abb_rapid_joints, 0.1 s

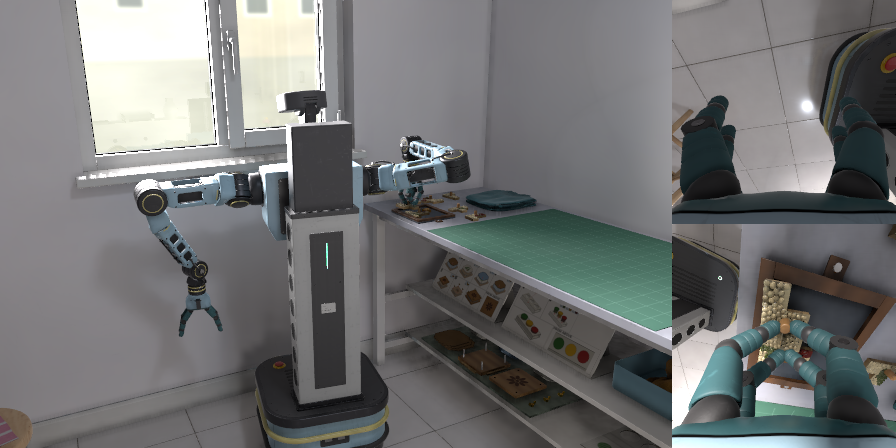R joints 73 124 -61 133 -73 95 -104, 248 -441 805, -1 0 -100, 44 -90 0, 7, tips 19 -10 131, 19 13 131, -19 7 130, -19 -5 131. L joints 55 104 -134 127 -156 32 -30, 100 394 458, 0 0 -100, 0 -100 0, 112, tips 19 66 131, 19 -66 131, -19 -66 131, -19 66 131. Torso joints 453. Base. Camera -1837 407 1365, 93 -24 -28, -26 -97 -2
T_ROB_R: MoveAbsJ [73.1,123.6,-60.6,132.6,-72.7,95.3,-103.7], vmax, fine, tool0;
T_ROB_R: g_MoveTo 7.0;
T_ROB_R: Set_thumb [18.6,-10.3,130.7];
T_ROB_R: Set_index [18.6,12.9,130.8];
T_ROB_R: Set_middle [-18.6,6.6,130.4];
T_ROB_R: Set_ring [-18.6,-4.9,130.5];
T_ROB_L: MoveAbsJ [55.2,103.7,-133.7,127.4,-156.2,31.6,-30.2], vmax, fine, tool0;
T_ROB_L: g_MoveTo 111.7;
T_ROB_L: Set_thumb [18.6,66.1,131.1];
T_ROB_L: Set_index [18.6,-66.1,131.0];
T_ROB_L: Set_middle [-18.6,-66.1,131.0];
T_ROB_L: Set_ring [-18.6,66.1,131.0];
Set_torso [452.8];
Set_base [0.0,0.0,0.0];

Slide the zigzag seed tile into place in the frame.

T_ROB_R: MoveAbsJ [73.3,125.1,-61.5,132.8,-72.9,94.2,-102.1], vmax, fine, tool0;
T_ROB_R: g_MoveTo 0.0;
T_ROB_R: Set_thumb [18.6,-3.8,128.3];
T_ROB_R: Set_index [18.6,2.2,127.0];
T_ROB_R: Set_middle [-18.6,-2.6,126.5];
T_ROB_R: Set_ring [-18.6,4.7,125.7];
